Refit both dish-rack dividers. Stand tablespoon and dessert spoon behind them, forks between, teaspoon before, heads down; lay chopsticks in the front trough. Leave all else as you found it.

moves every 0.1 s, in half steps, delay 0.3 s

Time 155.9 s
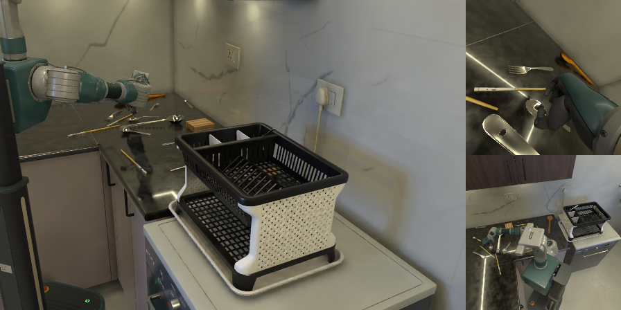C524 R384680768500600500444500583016t517524606i517566608m506543574r490540566l479539560e413624669

Rt500502500i500499500m500500501r501500500l500500499 B520479500
Rt500502499i500498499m500500499r500500499 B527471500
R506504501500500502500t501501500i500501500m500500501r500500501l500500501 B528470499
Rl500500501 B521477499
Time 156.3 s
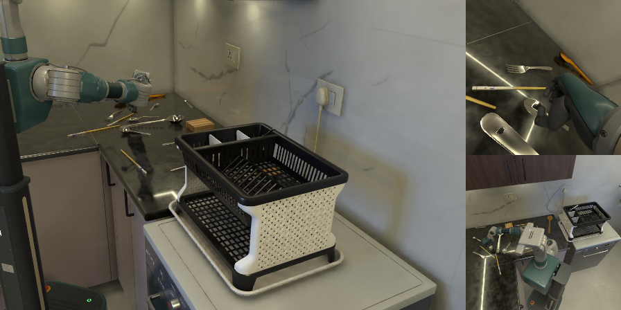C524 R386679770501600501444500583013t517527606i518565608m506544573r490540566l479539559e415624670

B510490500
hold
hold
hold
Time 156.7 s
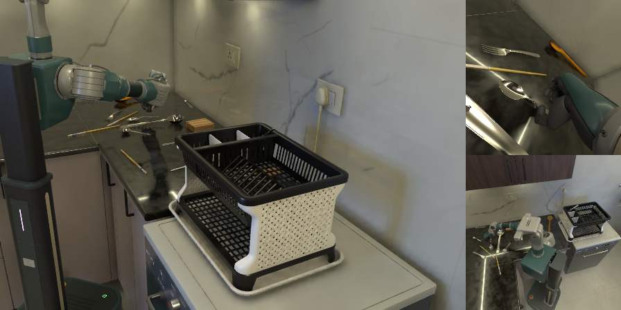C524 R403681778499600500445500583011t518528606i518565607m506543574r490540566l479539560e429624677

hold
hold
hold
hold
